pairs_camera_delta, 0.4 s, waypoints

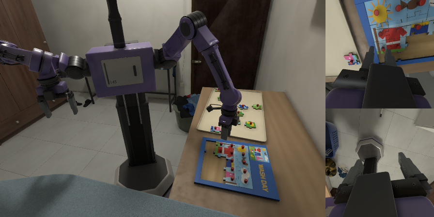R -411 16 736, 7 86 50, -99 13 -9, 94. L 307 129 880, 7 87 50, -63 43 -65, 30. Base. Camera 649, -7 -86 -50

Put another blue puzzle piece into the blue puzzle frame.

R: position x=+1 y=+0 z=+0 rotation rx=-0.1 ry=+0.0 rz=+0.0 | L: position x=+88 y=-76 z=+113 rotation rx=-1.2 ry=-16.9 rz=-9.6 | base forward=+0 left=+0 turn_left=+0.0
